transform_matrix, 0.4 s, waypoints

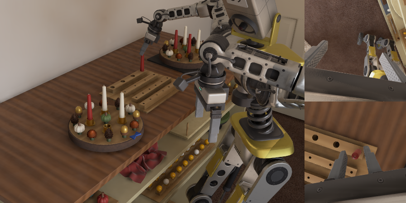R 293 -701 137, 41 -11 -91, -26 -97 0, 36. L 296 341 356, 0 0 -100, 0 -100 0, 110. Base. Camera 608 1184 914, -17 -86 -49, -98 18 3
right matrix: 0.876 -0.259 0.408 0.293 -0.236 -0.966 -0.107 -0.701 0.422 -0.002 -0.907 0.137; gripper: 0.036
left matrix: 1.000 0.000 0.000 0.296 0.000 -1.000 0.000 0.341 0.000 0.000 -1.000 0.356; gripper: 0.110
base: 0.000 0.000 0.000

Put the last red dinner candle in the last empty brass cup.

right matrix: 0.875 -0.259 0.409 0.293 -0.235 -0.966 -0.108 -0.700 0.423 -0.001 -0.906 0.105
